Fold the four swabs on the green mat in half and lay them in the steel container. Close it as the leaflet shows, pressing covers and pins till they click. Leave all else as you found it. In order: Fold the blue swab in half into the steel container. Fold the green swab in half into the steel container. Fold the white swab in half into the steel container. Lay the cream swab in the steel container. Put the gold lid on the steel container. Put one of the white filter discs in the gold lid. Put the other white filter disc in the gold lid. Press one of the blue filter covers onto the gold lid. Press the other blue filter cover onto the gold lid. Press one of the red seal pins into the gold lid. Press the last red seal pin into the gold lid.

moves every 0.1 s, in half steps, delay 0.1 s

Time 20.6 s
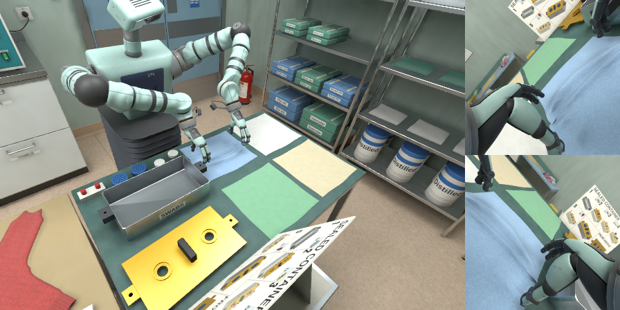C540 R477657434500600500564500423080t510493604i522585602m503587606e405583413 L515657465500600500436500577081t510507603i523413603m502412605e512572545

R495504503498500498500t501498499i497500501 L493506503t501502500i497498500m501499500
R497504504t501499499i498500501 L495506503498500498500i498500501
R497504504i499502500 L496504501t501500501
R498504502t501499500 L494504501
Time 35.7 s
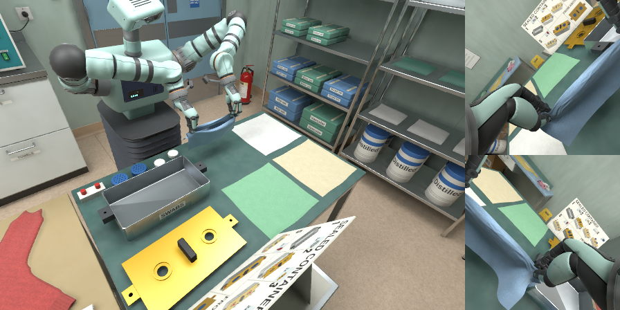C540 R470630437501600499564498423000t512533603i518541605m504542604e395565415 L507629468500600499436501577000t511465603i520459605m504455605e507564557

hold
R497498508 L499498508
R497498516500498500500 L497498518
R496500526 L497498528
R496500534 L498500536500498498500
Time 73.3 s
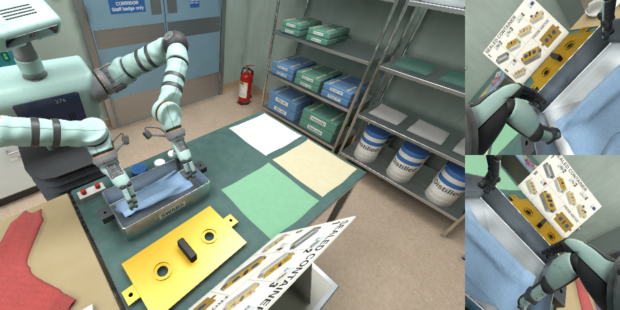C540 R429646372501600499565499424081t512492604i517586605m503587605e351578355 L467646400501600498435502576050t513492604i518430605m503429605e451570486

R491456503 L485456516
R491462503 L488462512
R492468501 L490468510
R494474501 L490474508
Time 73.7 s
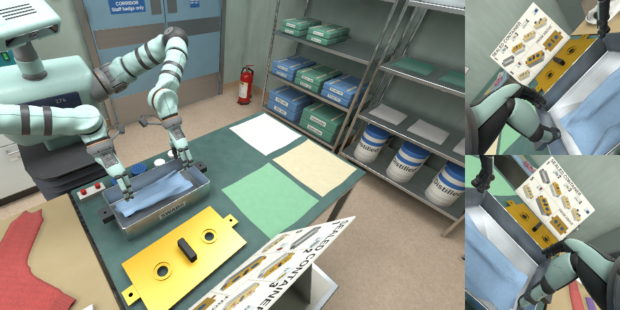C540 R427637373501600499565499424081t512492604i517586605m503587605e348572356 L465637403501600498435502576050t513492604i518430605m503429605e450569492

R496480501 L493482505
L495490503
R496496499
hold
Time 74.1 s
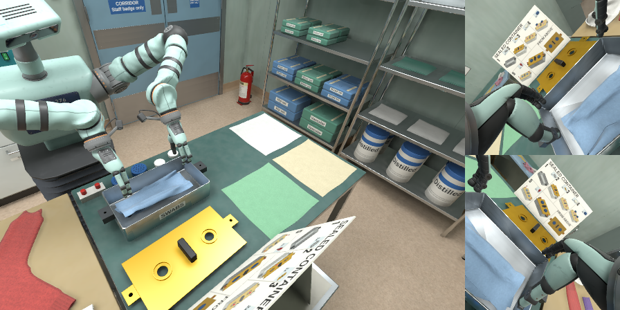C540 R427634373501600499565499424081t512492604i517586605m503587605e347570356 L464634405501600499435502576050t513492604i518430605m503429605e450568494

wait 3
R498502500t500507501i500496500m500495500 L496502499t500498500
R498510500t500513501i500491500m500489500 L498508498t500494500i499503500m500502500
R498516498t500513501i500491500m500488500 L501514494502500500500t500497500i500502500
R501520496t500510500m500488500 L501520492t500497500m500501500
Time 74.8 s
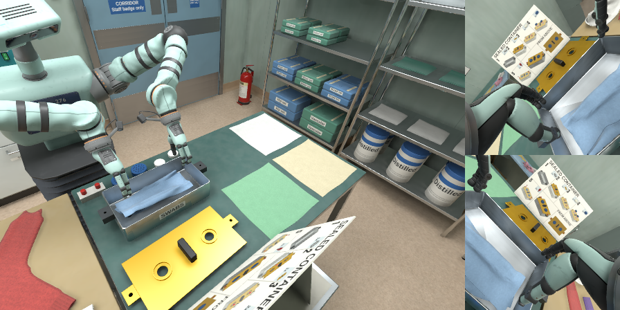C540 R427636372501600499565499424073t513497605i517581607m504583605e348571356 L464636404501600499435502576048t513490604i518430606m503430605e450568494

R503524494t500508499i501494499m500488500 L502526490502500502500t500493500i500505500m500503500
R503530494t500508500i500491500m500495500 L504530490t500499500i500501500m500501500
R501534494t500503500i500491500m500495500 L504532490502500500500t500494500i500504500m500503500
R501532494500500500500t500504500i500496500m500497500 L504532489502500500500t500503500i500499500m500501500
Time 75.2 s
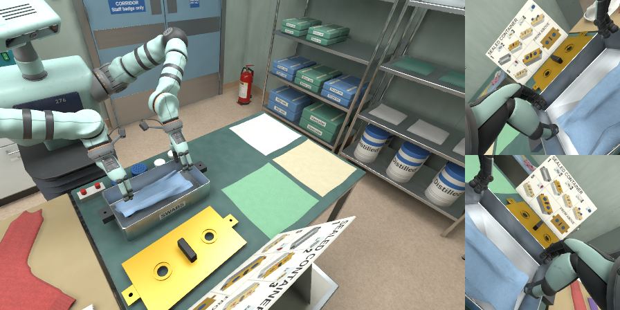C540 R428642371501600499565499424049t513509605i518572606m504569606e349574355 L465642402499600500435499576039t513485604i518434606m503432605e450569489

R501532494502500500500t500500499i500500499m500499500 L504532489502500502500
R501532494t500505499i500498499m500498499 L501532492e506516475
R501532496t500499500i500499500m500499500 L501532494e508520477
R500530498500500500500t500504500i500496500m500497500 L501532494502500500500
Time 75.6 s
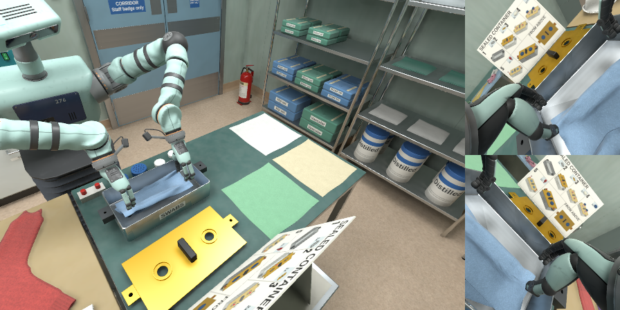C540 R429650370500600500565500424043t513512604i518567605m504567605e351579354 L466650400498600502435497576041t513487604i518433606m503433605e451571483

R498530500t500499500i500499500m500499500 L498532498
R496530499 L496534499
R496526499t500499500i500501500m500501500e505528495 L498530500
R498522500 L498522500
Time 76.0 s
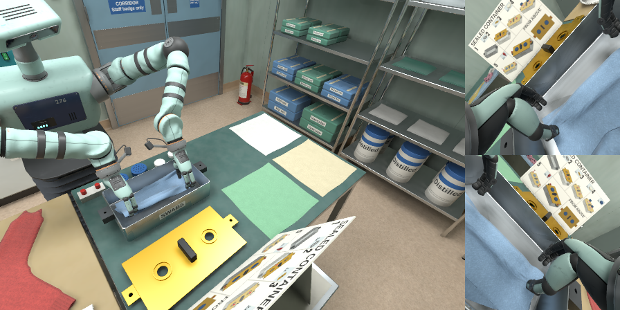C540 R429658370500600500565500424040t513513604i518565605m504565605e353584354 L467658399498600503435496576042t513488604i518433606m503433605e452574479

R498514500 L498516502
R498508502 L496510501500500500500
R498502502 L496504501
hold
